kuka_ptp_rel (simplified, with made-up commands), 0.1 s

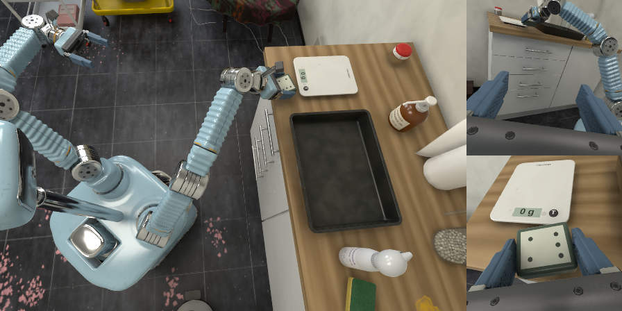R joints -18 30 3 49 118 -64 48, 711 -259 966, 75 -40 -53, -47 -88 -1, 74. L joints -15 -9 -47 95 61 100 83, 384 317 949, 34 -94 -7, -94 -34 7, 94. Torso joints 238. Camera 186 -409 1672, 28 16 -95, 64 -77 6

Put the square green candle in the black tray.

R: PTP_REL {A1 0.92, A2 -1.28, A3 0.05, A4 -0.17, A5 -0.10, A6 0.26, A7 -1.44}
R: GRIP(58.0)
